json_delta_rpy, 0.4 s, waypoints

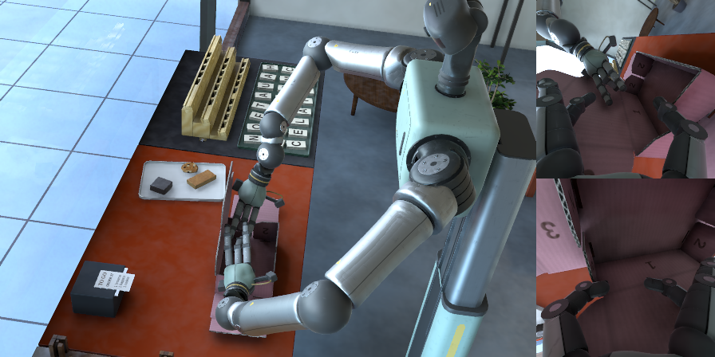R 516 -84 83, 32 34 -88, -16 94 30, 45, tips 0 -31 127, 23 101 130, 0 32 131, -23 101 130. L 466 76 124, -2 -99 -17, -33 16 -93, 84, tips 0 50 145, 23 -97 134, 0 -51 146, -23 -103 129. Base. Camera 367 1333 1344, 4 -80 -60, -99 -11 8

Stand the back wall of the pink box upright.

{"right": {"position": {"x": -2.9, "y": 0.0, "z": -12.2}, "rotation": {"roll": 1.4, "pitch": 0.9, "yaw": 0.2}, "grip": 0.40, "thumb": {"thumb_x": 0.0, "thumb_y": -6.0, "thumb_z": 4.0}, "index": {"index_x": 0.0, "index_y": 1.2, "index_z": -1.3}, "middle": {"middle_x": 0.0, "middle_y": 0.0, "middle_z": -0.5}, "ring": {"ring_x": 0.0, "ring_y": 1.2, "ring_z": -1.3}}, "left": {"position": {"x": 15.1, "y": -3.9, "z": -21.2}, "rotation": {"roll": 0.2, "pitch": 0.9, "yaw": 0.4}, "grip": 0.80, "thumb": {"thumb_x": 0.0, "thumb_y": 15.4, "thumb_z": -2.6}, "index": {"index_x": 0.0, "index_y": -3.0, "index_z": -2.6}, "middle": {"middle_x": 0.0, "middle_y": 0.3, "middle_z": 0.0}, "ring": {"ring_x": 0.0, "ring_y": -0.4, "ring_z": -0.4}}, "base": {"forward": 0.0, "left": -0.8, "turn_left": 0.0}}
